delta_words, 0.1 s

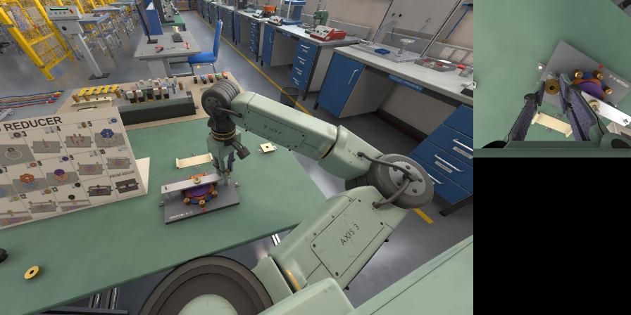R -34 423 351, 0 100 0, -70 0 -72, 26. Base. Camera 521, 0 72 69, 100 0 0

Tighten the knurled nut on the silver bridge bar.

R right 0 cw 27 close 9 B500500500
